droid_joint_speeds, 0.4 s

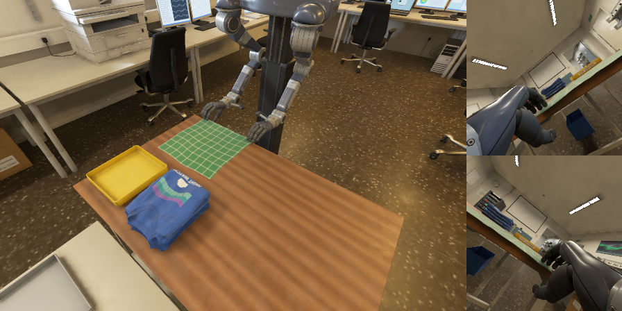R joints 18 -44 -10 86 -15 47 4, 321 -146 787, 80 1 -60, 60 0 80, 48, tips 15 16 124, 21 78 125, 4 79 125, -13 78 122, -27 84 110. L joints 18 -44 -11 86 -12 47 0, 319 141 787, 80 1 -60, -60 0 -80, 49, tips 15 -15 125, 21 -78 125, 4 -79 125, -13 -78 122, -27 -81 109. Torso joints 608. Base. Camera 1076 634 1514, -57 -46 -68, -63 77 1

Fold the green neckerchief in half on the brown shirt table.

[0.01, 0.04, -0.01, -0.06, 0.01, 0.11, -0.02, 0.64, 0.000, 0.021, -0.002, 0.000, -0.015, 0.000, 0.000, -0.008, 0.000, 0.000, -0.017, 0.000, 0.000, 0.000, 0.000, 0.00, 0.05, 0.00, -0.07, 0.01, 0.12, 0.00, 0.62, 0.000, -0.012, 0.000, 0.000, 0.011, 0.000, 0.000, 0.011, 0.000, 0.000, 0.014, 0.000, 0.000, 0.015, 0.000, 0.000, 0.000, 0.000, 0.000]
